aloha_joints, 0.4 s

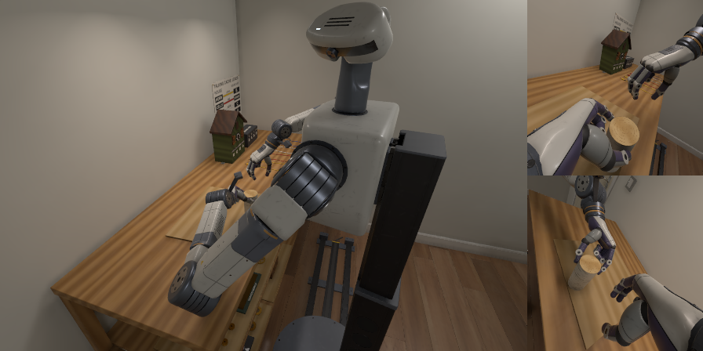R joints 73 76 -93 125 74 -40 2, 432 -229 151, 0 0 -100, 64 77 0, 46, tips 15 16 124, 24 78 125, 6 77 125, -10 40 66, -21 39 59. L joints 35 28 -65 105 60 -36 44, 420 -104 111, -37 -68 -64, -87 50 -2, 34, tips 18 -12 125, 16 -76 125, 6 -45 62, -10 -43 56, -22 -42 51. Torso joints 814. Base. Camera -70 616 711, 43 -75 -50, -87 -49 -1
[0.609, 0.489, -1.129, 1.837, 1.040, -0.636, 0.763, 0.35, 0.018, -0.012, 0.125, 0.016, -0.076, 0.125, 0.006, -0.045, 0.062, -0.010, -0.043, 0.056, -0.022, -0.042, 0.051, 1.275, 1.321, -1.621, 2.186, 1.284, -0.695, 0.040, 0.48, 0.015, 0.016, 0.124, 0.024, 0.078, 0.125, 0.006, 0.077, 0.125, -0.010, 0.040, 0.066, -0.021, 0.039, 0.059, 0.814, 0.000, 0.000, 0.000]

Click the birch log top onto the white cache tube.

[0.607, 0.485, -1.131, 1.833, 1.034, -0.644, 0.766, 0.20, 0.016, -0.042, 0.119, 0.019, -0.048, 0.117, 0.006, -0.045, 0.063, -0.011, -0.044, 0.056, -0.021, -0.042, 0.051, 1.275, 1.321, -1.621, 2.183, 1.290, -0.695, 0.034, 0.48, 0.015, 0.016, 0.124, 0.024, 0.078, 0.125, 0.006, 0.078, 0.125, -0.010, 0.040, 0.066, -0.021, 0.039, 0.059, 0.814, 0.000, 0.000, 0.000]
